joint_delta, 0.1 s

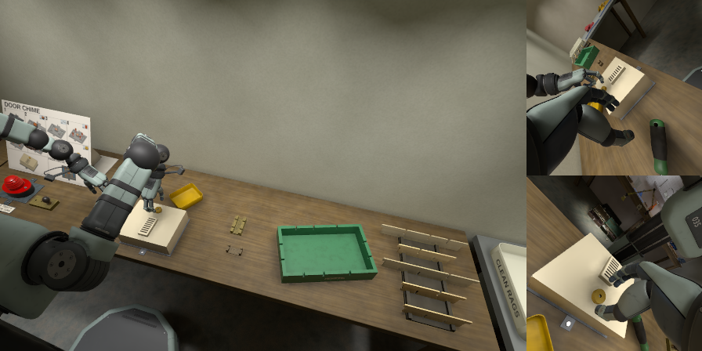R joints 111 6 42 73 72 -67 149, 439 -137 110, 0 0 -100, -99 11 0, 45, tips 12 11 104, 20 68 105, 5 69 105, -8 34 56. L joints 138 14 17 119 -15 -21 -81, 399 60 149, -2 2 -100, 2 100 2, 47, tips 13 -9 104, 20 -69 105, 5 -69 105, -8 -34 55. Torso joints 782. Base. Camera -93 -661 972, 67 14 -72, 26 -97 5

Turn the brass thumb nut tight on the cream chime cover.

R559490475521495448500500t500500500i500500500m500499500r500500500 L501500500500500500500501t500500500i500500500m500500500r500500500 B500500500
